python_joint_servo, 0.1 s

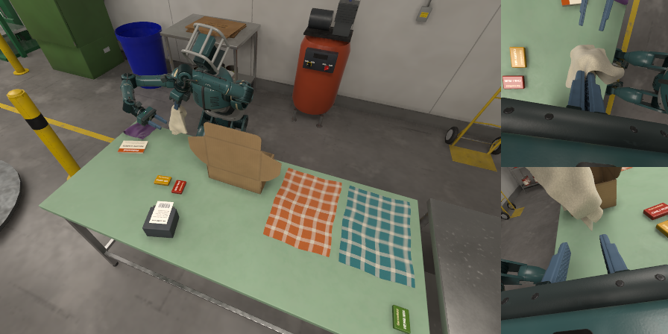R joints 99 62 -96 105 -21 50 108, 445 -107 983, 0 95 -33, 100 0 -1, 45. L joints 125 22 -86 71 130 -96 -30, 451 29 1140, 0 -40 -92, -100 0 0, 3. Torso joints 246. Base. Camera 1314 737 1857, -64 -23 -74, -36 93 2
right.servo_j([1.734, 1.080, -1.681, 1.832, -0.366, 0.878, 1.887])
right.gripper.move(0.045)
left.servo_j([2.184, 0.381, -1.496, 1.238, 2.272, -1.667, -0.521])
left.gripper.move(0.003)
torso.move(0.246)
base.move(0.000, 0.000, 0.000)

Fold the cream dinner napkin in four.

right.servo_j([1.655, 1.053, -1.655, 1.819, -0.312, 0.835, 1.805])
right.gripper.move(0.039)
